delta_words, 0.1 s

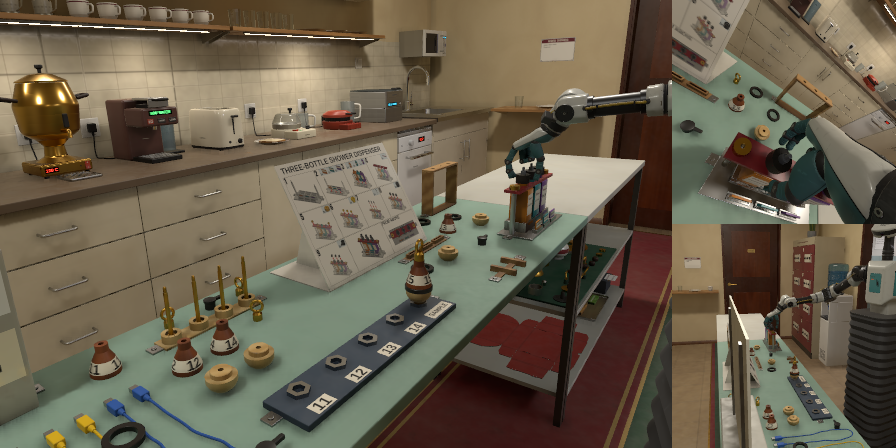R 522 294 1380, 0 100 0, -70 0 71, 54, tips 13 13 124, 24 82 125, 7 82 126, -10 41 60, -22 40 55. Base. Camera 459, -1 29 96, 100 3 0

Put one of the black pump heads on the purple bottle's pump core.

R up 16 tipaway 0 close 3t502500500i500497501m500498500r500500504l501499502 B500500500
